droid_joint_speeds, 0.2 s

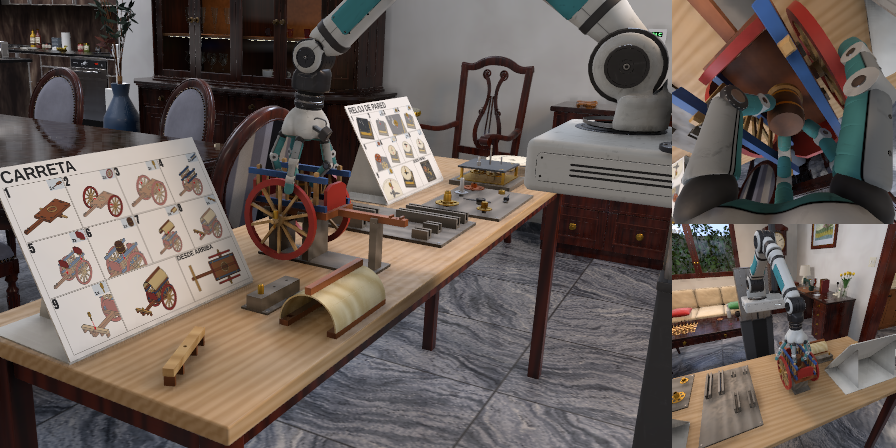R joints -3 41 92 -1 40 6, 671 34 970, 11 -1 -99, 99 -2 11, 46, tips 0 -30 146, 90 -29 144, 19 26 146, -18 25 146, -92 -30 144. Torso joints 764. Base. Camera -82 1272 1276, 46 -85 -27, -88 -48 3

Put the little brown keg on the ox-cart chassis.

[0.00, -0.06, 0.01, 0.00, 0.04, 0.00, 0.70, 0.000, 0.000, 0.000, 0.000, 0.000, 0.000, 0.000, 0.000, 0.000, 0.000, 0.000, 0.000, -0.005, -0.003, 0.000, 0.001, 0.000, 0.000, 0.00]
